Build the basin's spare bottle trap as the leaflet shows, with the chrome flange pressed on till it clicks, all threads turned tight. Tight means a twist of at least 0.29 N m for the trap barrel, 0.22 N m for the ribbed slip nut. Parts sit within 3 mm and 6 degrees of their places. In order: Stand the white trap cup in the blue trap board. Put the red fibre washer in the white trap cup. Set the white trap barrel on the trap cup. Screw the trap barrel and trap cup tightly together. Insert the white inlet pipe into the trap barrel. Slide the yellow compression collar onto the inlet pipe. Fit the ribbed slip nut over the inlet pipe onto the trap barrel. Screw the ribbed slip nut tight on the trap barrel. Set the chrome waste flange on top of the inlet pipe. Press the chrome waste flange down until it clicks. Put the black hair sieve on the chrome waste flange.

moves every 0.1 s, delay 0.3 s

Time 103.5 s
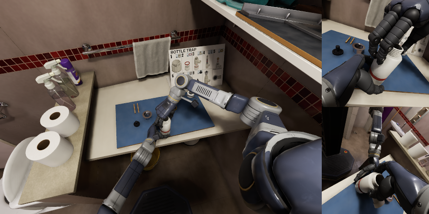C551 R503642340499600500428500430052t515513624i524579626m506580626r490543556l478542551e578583314 L502664339573555540548500412067t515494624i523413625m506412625r490459565l479461560e445627224 E486552

R500499499500489500500
hold
hold
hold
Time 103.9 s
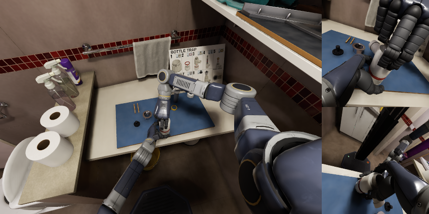C551 R502642340499600499487499401052t514513624i524579626m506580626r490543556l478542551e562578323 L503664339574555540548500412067t515494624i523413625m506412625r490459565l479461560e445627224 E486552

hold
hold
R499500498
hold
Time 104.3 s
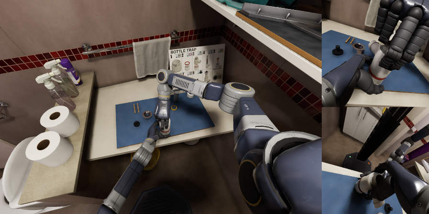C551 R502642340499600500488500401052t515513624i524579626m506580626r490543556l478542551e561578323 L502664339574555540548500412067t515494624i523413625m506412625r490459565l479461560e445627224 E486552

hold
hold
R501498499500499501500 Lt500495500i500505500m501505500
R501498498500499502500
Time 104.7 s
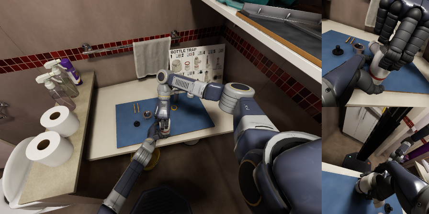C551 R502642340499600500488500401052t515513624i524579626m506580626r490543556l478542551e561578323 L503664339574555540548500412067t515494624i523413625m506412625r490459565l479461560e445627224 E486552

R501498498 Lt500495500i500505500m500505500
L499499499t500495500i501505500m500505500
L499499500i501505500m500501500
Lt501500500i501500500
Lt501486499i499505500m500506499r500500499l500499499
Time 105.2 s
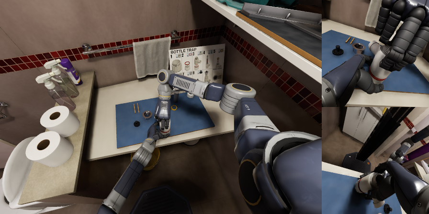C551 R503642340497600500489499401052t515513624i524579626m506580626r490543556l478542551e562578322 L503664339574555540548500412058t515490624i523417625m507416625r490459565l479461560e445627224 E486552

L500500498t502472495i498512498m499513497r500500497l500500497
Lt503463491i498518497m499518495l501500497
R499499499500504500500 Lr500500497l501500497
R499499498500522500500t504537490i497481496m500481494e518504493 Lt503463491i499519497m500520496r500500497l501499497
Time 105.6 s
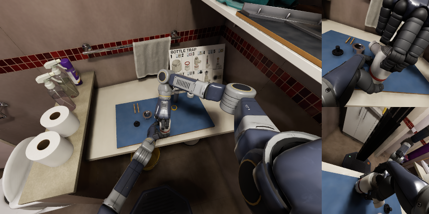C551 R503642340497600500489499401052t514513624i524579626m506580626r490543556l478542551e563578322 L502664339574555540548500412056t515489624i524419625m507418625r490459565l479461560e446627224 E486552

R500499498501542500500 Lt503464491m500520495
R501499498501550500500e544515475 Lr500500497l500500498
R500499498500551501500 Ll500500498
R499499498500552500500e540514467 Lr500499497l500500498
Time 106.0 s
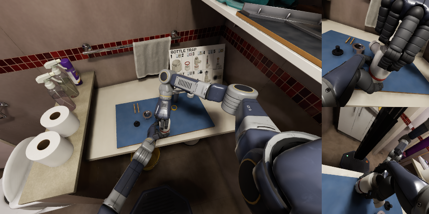C551 R503642340497600500475499403052t514513624i524579626m506580626r490543556l478542551e566579321 L503664339574554540548500412052t515487624i524420625m506419625r490459561l479461556e446627224 E486552

R499499498500552500500
R498499498500550500500e530508469
R498500498500549500500e519516469 Lr499499499l500499499
R498500498500548500500e510522469
